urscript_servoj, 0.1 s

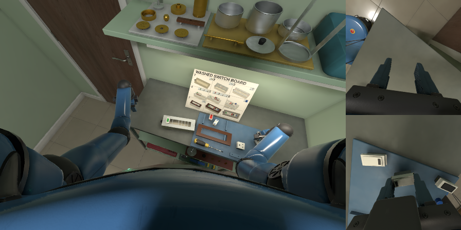R joints 51 13 76 0 -89 25, 353 -557 899, 0 0 -100, -97 -23 0, 44. L joints 8 26 65 0 -91 -90, 585 288 942, 0 0 -100, 99 15 0, 50. Torso joints 845. Base. Camera 95 1 1752, 47 1 -88, 2 -100 0
servoj([0.8971, 0.2303, 1.3257, 0.0020, -1.5538, 0.4372]) # right
rq_move(136) # right
servoj([0.1417, 0.4540, 1.1271, -0.0007, -1.5812, -1.5662]) # left
rq_move(119) # left
set_torso([0.845])
set_base([0.000, 0.000, 0.0000])

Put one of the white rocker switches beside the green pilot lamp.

servoj([0.8722, 0.1986, 1.4779, 0.0018, -1.6743, 0.4012]) # right
rq_move(174) # right
servoj([0.1427, 0.4540, 1.1268, -0.0003, -1.5809, -1.5672]) # left
set_base([0.000, 0.000, 0.0001])
